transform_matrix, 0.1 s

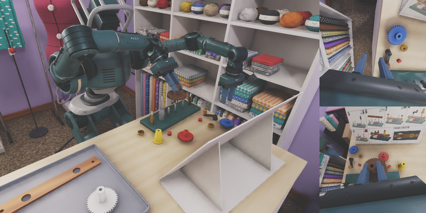R 453 17 179, 71 0 -70, 0 -100 0, 21. L 590 233 88, 0 -1 -100, -31 -95 1, 35. Base. Camera 843 -605 520, -52 69 -51, 78 62 4
right matrix: 0.703 0.000 0.711 0.453 0.000 -1.000 0.001 0.017 0.711 -0.001 -0.703 0.179; gripper: 0.021
left matrix: 0.952 -0.306 0.000 0.590 -0.306 -0.952 -0.014 0.233 0.004 0.013 -1.000 0.088; gripper: 0.035
base: 0.000 0.000 0.000

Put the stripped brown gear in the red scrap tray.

right matrix: 0.702 0.053 0.710 0.467 0.036 -0.999 0.038 -0.037 0.711 -0.001 -0.703 0.177; gripper: 0.001
left matrix: 0.952 -0.306 0.000 0.590 -0.305 -0.952 -0.013 0.233 0.004 0.013 -1.000 0.088
